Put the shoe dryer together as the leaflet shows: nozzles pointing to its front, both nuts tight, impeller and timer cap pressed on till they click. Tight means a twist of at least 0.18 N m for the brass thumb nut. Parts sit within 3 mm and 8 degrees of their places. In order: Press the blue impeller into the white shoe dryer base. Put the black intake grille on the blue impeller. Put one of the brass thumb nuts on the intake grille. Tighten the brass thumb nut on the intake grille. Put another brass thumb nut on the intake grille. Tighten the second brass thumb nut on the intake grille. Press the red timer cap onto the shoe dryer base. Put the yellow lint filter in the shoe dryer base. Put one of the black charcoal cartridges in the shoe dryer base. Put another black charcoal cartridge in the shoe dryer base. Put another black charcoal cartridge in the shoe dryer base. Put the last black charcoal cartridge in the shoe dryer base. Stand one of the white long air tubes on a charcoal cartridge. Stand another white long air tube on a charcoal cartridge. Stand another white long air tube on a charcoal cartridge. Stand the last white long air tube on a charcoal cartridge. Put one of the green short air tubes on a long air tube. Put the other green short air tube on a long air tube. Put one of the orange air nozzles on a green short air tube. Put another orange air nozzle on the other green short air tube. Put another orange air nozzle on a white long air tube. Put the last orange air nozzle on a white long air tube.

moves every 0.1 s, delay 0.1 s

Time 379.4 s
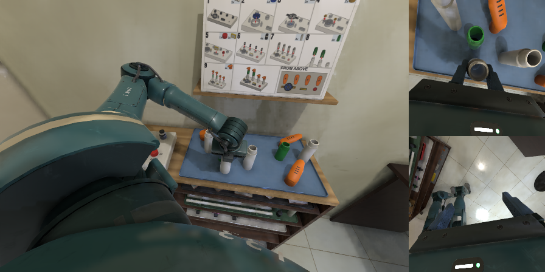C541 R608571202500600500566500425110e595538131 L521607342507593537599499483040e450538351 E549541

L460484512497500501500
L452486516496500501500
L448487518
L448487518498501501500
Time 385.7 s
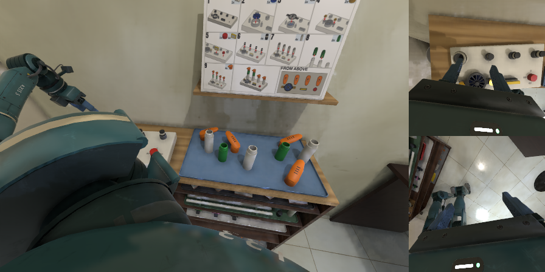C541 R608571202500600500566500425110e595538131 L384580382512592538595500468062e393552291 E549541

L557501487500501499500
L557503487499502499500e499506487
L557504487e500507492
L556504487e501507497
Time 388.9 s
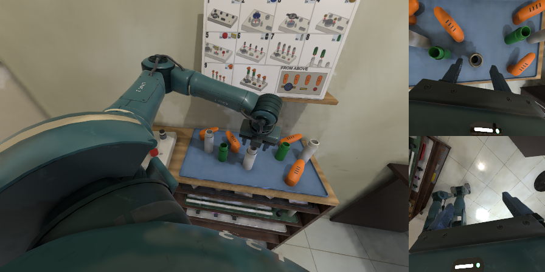C541 R608571202500600500566500425110e595538131 L548596345517592535591499459062e469534353 E549541

hold
L500512502
L501523505500500501500
L502527506
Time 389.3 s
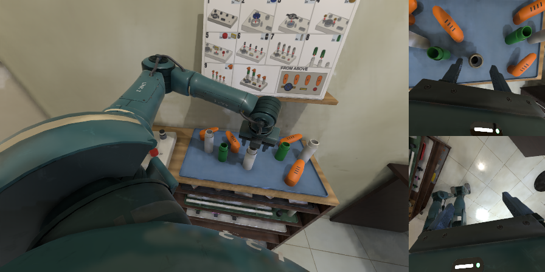C541 R608571202500600500566500425110e595538131 L548600345517592535591499459062e470535353 E549541

L502523505
L501520504
L501517503
L501514503
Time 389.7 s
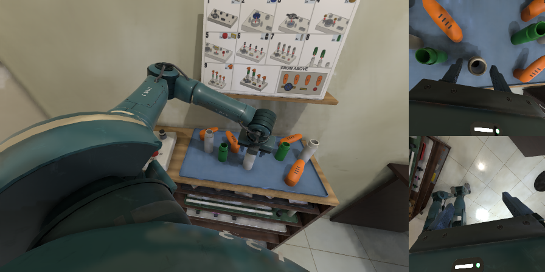C541 R608571202500600500566500425110e595538131 L549608347516592535591499459062e471538353 E549541

L501511502
hold
hold
L500500500
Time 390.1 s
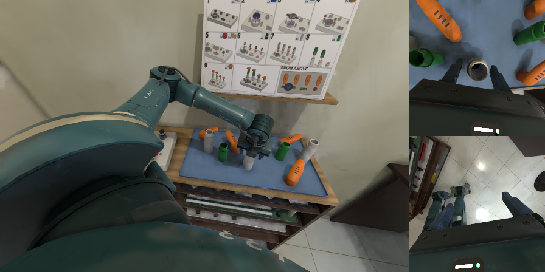C541 R608571202500600500566500425110e595538131 L550612348517592535591499459062e472541353 E549541

L500500500501501500472
hold
L500500500500500500500
L500500500
hold
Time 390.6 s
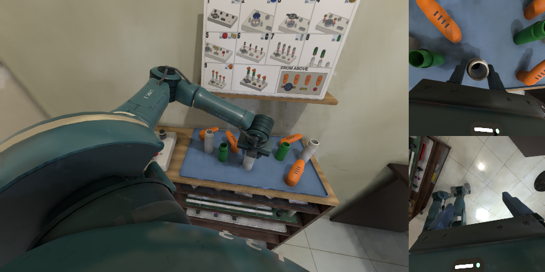C541 R608571202500600500566500425110e595538131 L550612348517592535591500458041e472541353 E549541

hold
hold
L500500500500500500490
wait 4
L498493499e498494501
L494485497e493490500
L484481494499499500500e484491500
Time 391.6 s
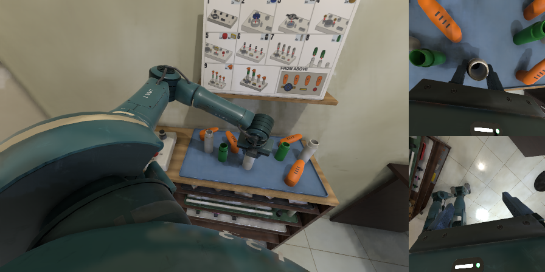C541 R608571202500600500566500425110e595538131 L549609347517592535591499458041e471539353 E549541

L472481490498499501500e473491500
L460480490497499501500
L452480491496499502500
L447483495496499502500
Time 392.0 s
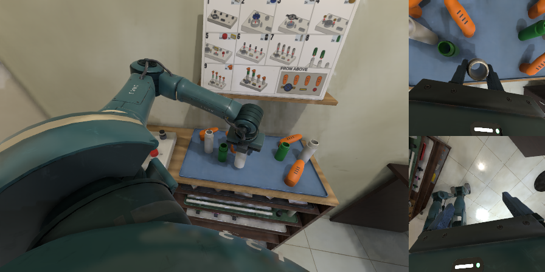C541 R608571202500600500566500425110e595538131 L536602344516593533591499460041e461536353 E549541

L448483500497499502500
L448485507498499501500
L447486512498499501500
L447488516
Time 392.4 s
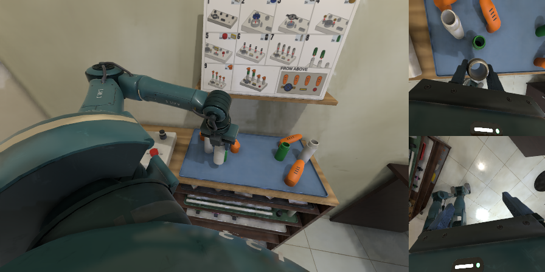C541 R608571202500600500566500425110e595538131 L511594346514595529592499461041e429538343 E549541

L448489518500499501500
L448490519e450519456
L448491519501498500500
L447493518
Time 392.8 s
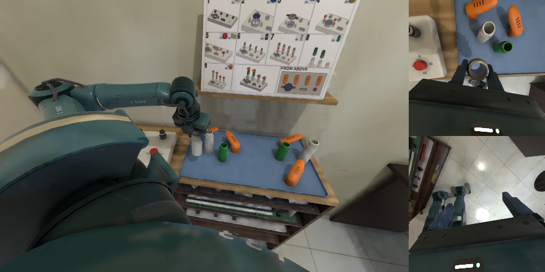C541 R608571202500600500566500425110e595538131 L489590353513595530593499462041e408545325 E549541

L446493518501498500500
L447493518
L447494519502499500500e482515458
L448495519e487512464
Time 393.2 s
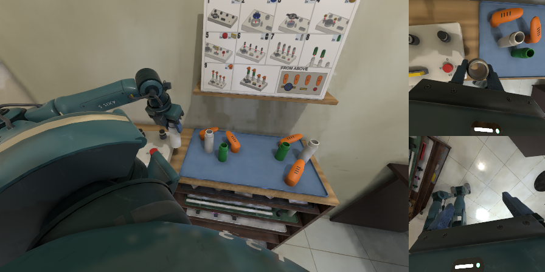C541 R608571202500600500566500425110e595538131 L467587361513594532593499464041e397551305 E549541

L449495519502499500500e490511468
L448494519e493507474
L448494519501499500500e495505479
L448495519501499500500e496502483
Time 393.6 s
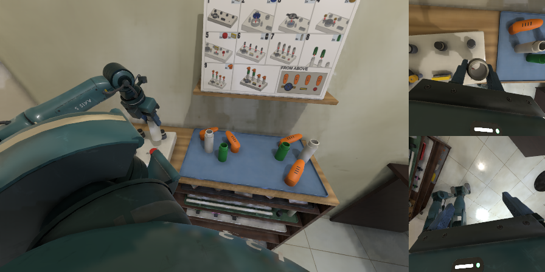C541 R608571202500600500566500425110e595538131 L448585368513593533594499465041e394554296 E549541

L449496519502499500500e498503488
L448496519502499500500e499502492
L447497520502498500500e499501495
L448499520e500499501
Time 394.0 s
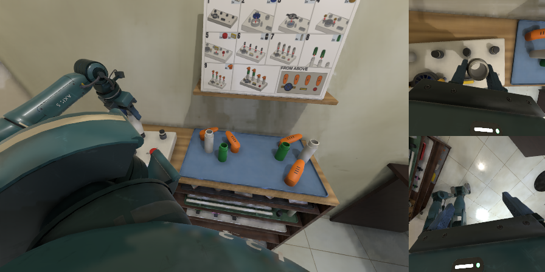C541 R608571202500600500566500425110e595538131 L426583377514593535594499466041e393556290 E549541

L449501519501499500500e501500505
L451503519502499500500e501498507
L454507518e502500508
L464510514
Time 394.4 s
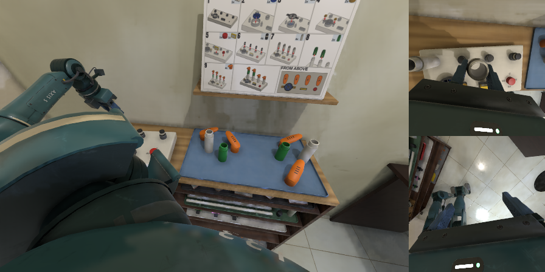C541 R608571202500600500566500425110e595538131 L405584385514592537595499468041e393555291 E549541

L477511509
L489507505
hold
L500500500500499500500
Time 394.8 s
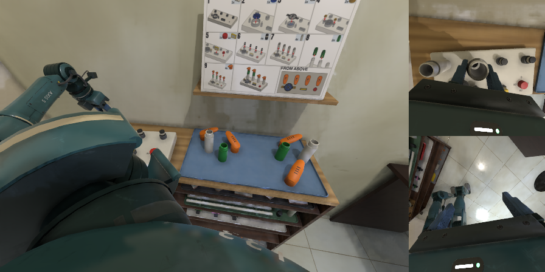C541 R608571202500600500566500425110e595538131 L396587388513592538595500468041e394555294 E549541

hold
hold
L500506500501500500500
L500512501
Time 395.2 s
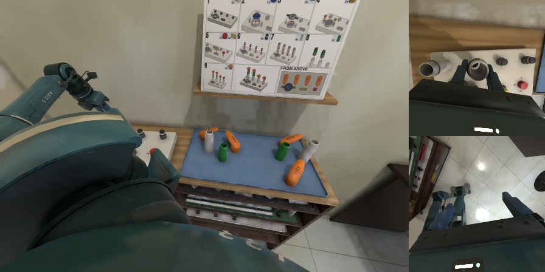C541 R608571202500600500566500425110e595538131 L396588388513591538595500469041e394555294 E549541

L500515501
L500515500
L500513500
L500511500
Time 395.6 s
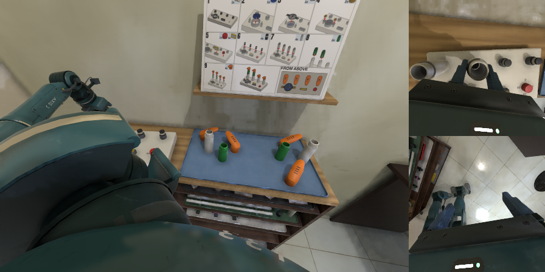C541 R608571202500600500566500425110e595538131 L396594388513591539595500469041e394557293 E549541

L500509500
L500509500
L500509500e501506500
L500509500
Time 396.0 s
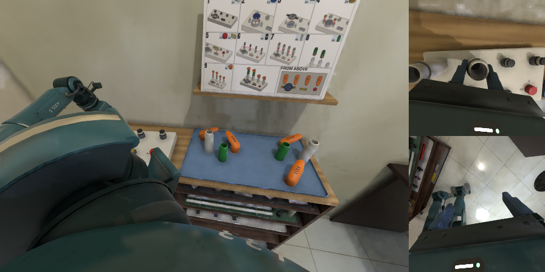C541 R608571202500600500566500425110e595538131 L396598388513591539595500469041e394558292 E549541

L500506500
L500503500
hold
hold
L500501500500500500514
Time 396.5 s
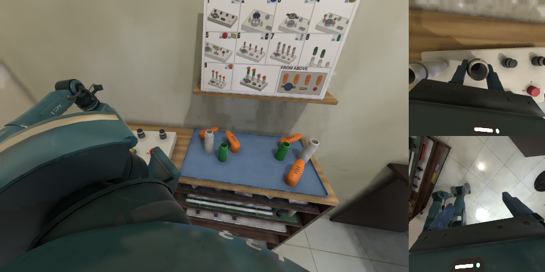C541 R608571202500600500566500425110e595538131 L396600388513591539595500469041e394559292 E549541

L500500500
L500499500
hold
hold
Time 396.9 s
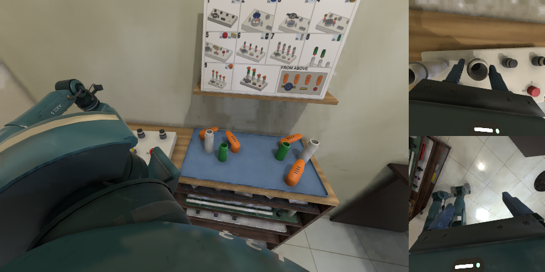C541 R608570202500600500566500425110e595538131 L396599388513591539595500469055e394559292 E549541

hold
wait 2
L500491498
L499480496
L498471494e498493498
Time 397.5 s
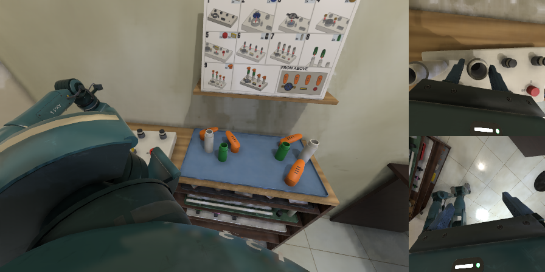C541 R608570202500600500566500425110e595538131 L396597388513591539595500469055e394557291 E549541

L498469494e498492499
L503472494e498493497
L510477494501499499507e498495496
L523483493502497499500e499501494
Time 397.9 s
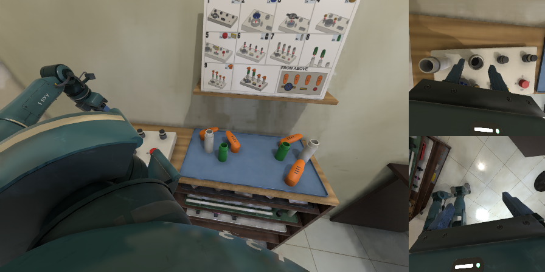C541 R608571202500600500566500425110e595538131 L396585385513591539595500469055e393555290 E549541

L535488493502495499500
L546493493503495499500
L551498492503494499500
L553502492503494499500e501505499
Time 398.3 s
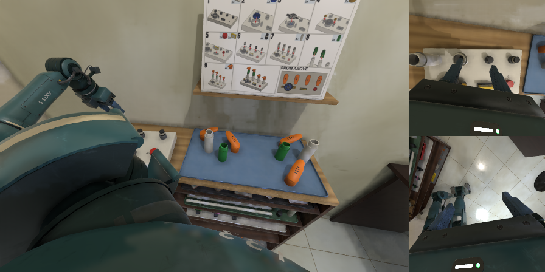C541 R608571202500600500566500425110e595538131 L412581382511589544597500475062e393556287 E549541

L554504493503494499500e502505505
L553504494504495498500e502503507
L553505493504495498500e503500512
L553506492504494499500e503499516
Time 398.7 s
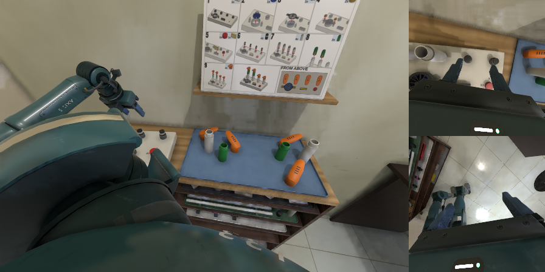C541 R608571202500600500566500425110e595538131 L434582379509587549599500483062e393557290 E549541

L554507493505494499500e505498522
L553507493505495499500e506494527
L553507493505495499500e508492533
L552508492505495499500e515491540
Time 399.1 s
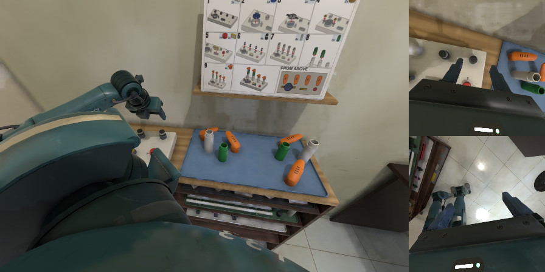C541 R608571202500600500566500425110e595538131 L454585376506584555600499491062e395556298 E549541

L552507492506494499500
L552507492506494499500
L552508492506495500500
L552508491506495500500
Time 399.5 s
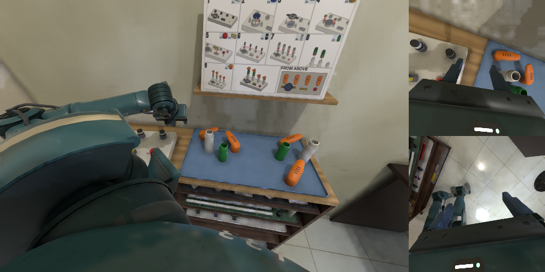C541 R608571202500600500566500425110e595538131 L479588372501578562600499500062e407547323 E549541

L551508490506495500500
L549508491506495500500
L546510492506495500500
L535511495505497499500
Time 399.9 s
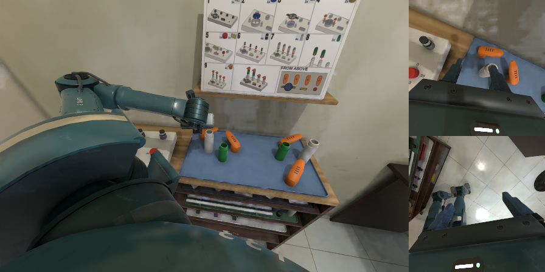C541 R608571202500600500566500425110e595538131 L500592368496572569600499507062e432537344 E549541

L522512498503498500500
L510508500501499500500
hold
hold
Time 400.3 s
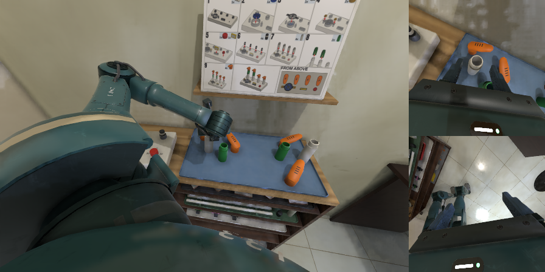C541 R608571202500600500566500425110e595538131 L508596367494570572600499510062e442537348 E549541

hold
hold
L499510505e501499500
L498520509
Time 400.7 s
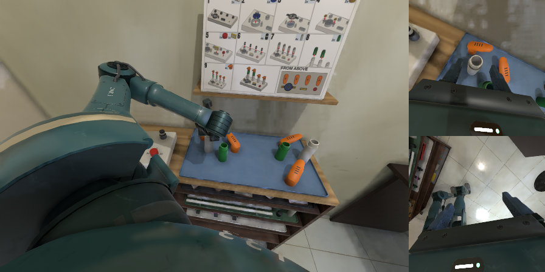C541 R608571202500600500566500425110e595538131 L508596367494570571600499510062e441537348 E549541

L498524511
L499522509
L499519508
L499516507
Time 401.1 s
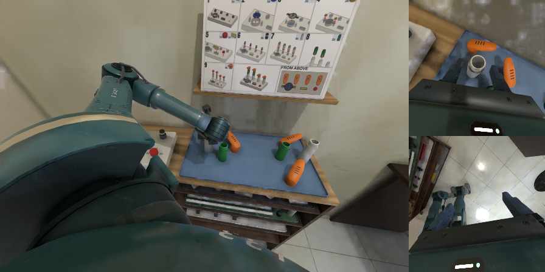C541 R608570202500600500566500425110e595538131 L507605371494570571600499510062e443538349 E549541

L499513505
L500510504
L500505502
hold
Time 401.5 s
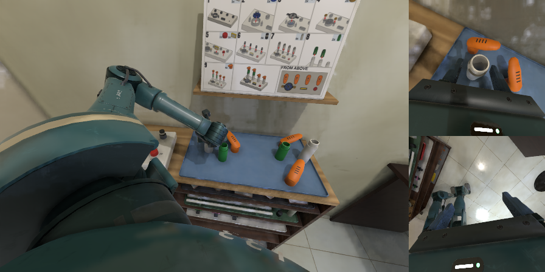C541 R608570202500600500566500425110e595538131 L507610374494570571600499510062e444539349 E549541

L500500500
L500500500500500500473
hold
hold
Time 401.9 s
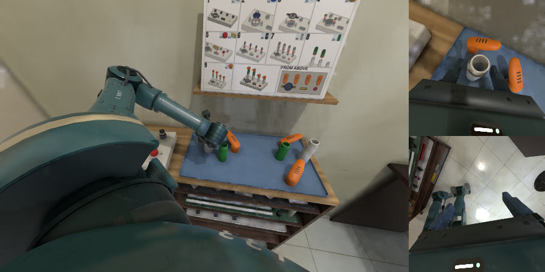C541 R608570202500600500566500425110e595538131 L507611374494570571600499510053e444540349 E549541

hold
hold
hold
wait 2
L498493499500500500490
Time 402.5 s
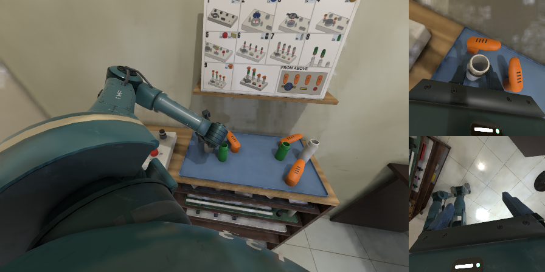C541 R608570202500600500566500425110e595538131 L507611374494570571600499510040e444540349 E549541

L494485498500499500500
L484480497501498500500
L473480497502496500500
L462479499501495500500
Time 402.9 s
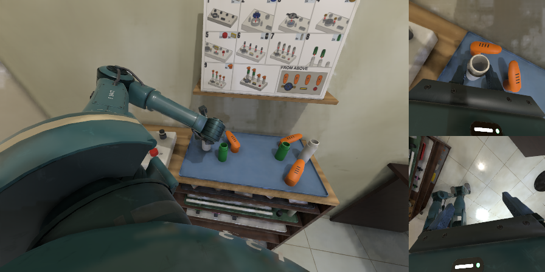C541 R608570202500600500566500425110e595538131 L502605373493569572599499511040e439539348 E549541

L454477503501494501500
L451475506500493501500
L451474507500493500500
L453474508500494500500
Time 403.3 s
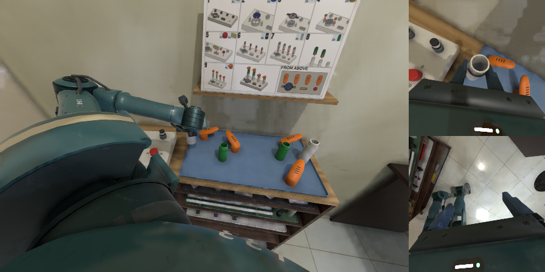C541 R608570202500600500566500425110e595538131 L484595374486569571598499520040e420542336 E549541

L452476509500494500500e463518457
L450478509500493500500e469519457
L449481509500493500500e476518459
L448486510500493501500e479513461
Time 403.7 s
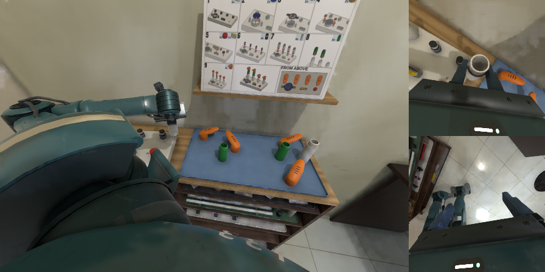C541 R608571202500600500566500425110e595538131 L460584379479569569595499530040e401551314 E549541

L448492511500494500500e484511463
L447498512500494500500e487510465
L447501512500493500500e489509468
L450504511500494500500e493505474
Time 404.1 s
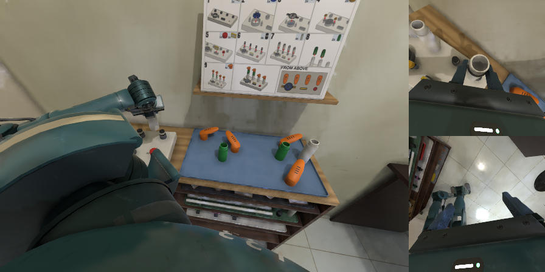C541 R608570202500600500566500425110e595538131 L438582383473569567592499538040e395555299 E549541

L454507510500494500500e494504478
L465509507500496500500
L479510505500497500500
L490508502
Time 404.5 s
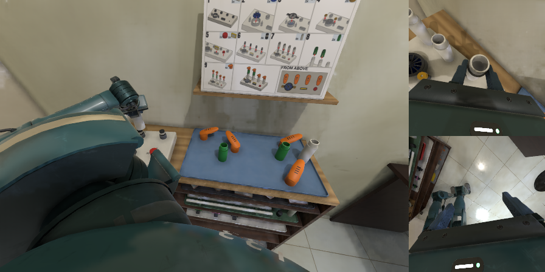C541 R608570202500600500566500425110e595538131 L423586387469570565590499544040e394556292 E549541

hold
hold
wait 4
L501499500
hold
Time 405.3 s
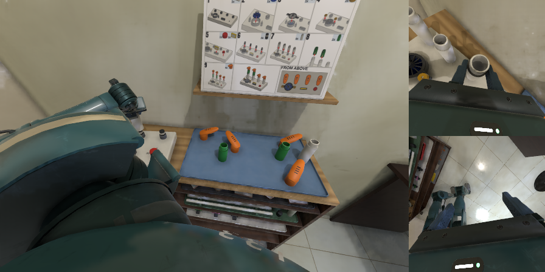C541 R608570202500600500566500425110e595538131 L422586387469570565589499545040e394556292 E549541

hold
hold
L499506500
L498513500500500501500
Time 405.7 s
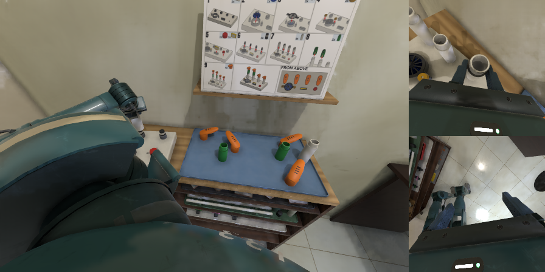C541 R608570202500600500566500425110e595538131 L423587387469570565589499545040e394556292 E549541

L498517500
L499516501
L500513500e500505497
L500510500
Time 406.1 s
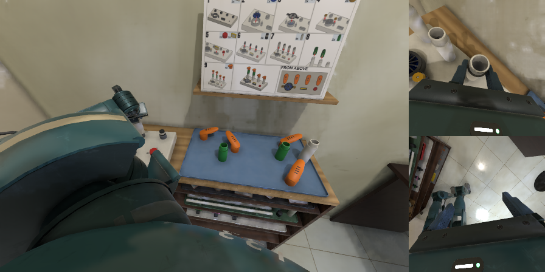C541 R608570202500600500566500425110e595538131 L422593387468569565589499545040e394556292 E549541

L500509500
L500509500
L500509500
L500509500
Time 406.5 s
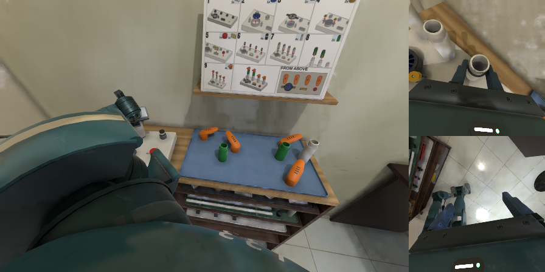C541 R608571202500600500566500425110e595538131 L422597387468569565589499545040e394558291 E549541

L500507500
hold
L500502500
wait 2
L500501501500500500515
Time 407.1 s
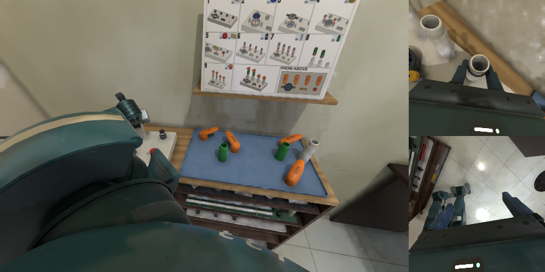C541 R608571202500600500566500425110e595538131 L422599387468569565589499545040e394558292 E549541

L500500501
hold
hold
hold
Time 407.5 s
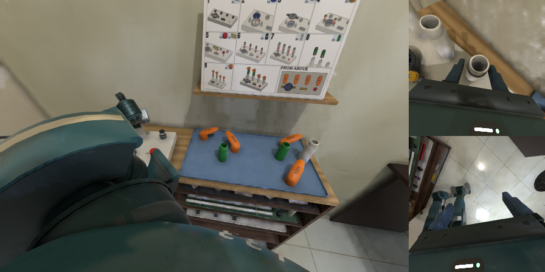C541 R608571202500600500566500425110e595538131 L422599387468569565589499545055e394558292 E549541

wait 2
L502490496
L504480492
L505472488e498499493
L506470488e499500496
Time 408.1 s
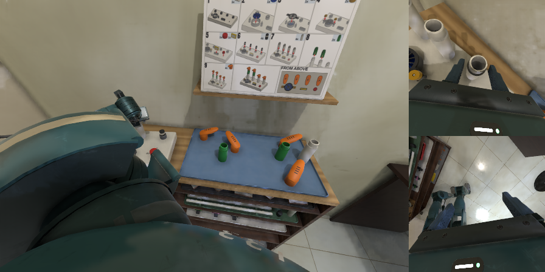C541 R608571202500600500566500425110e595538131 L423594385468569565589499545055e393557290 E549541

L511474489500501500500
L518482491500502500507
L532489492500504500500
L546495492499505499500
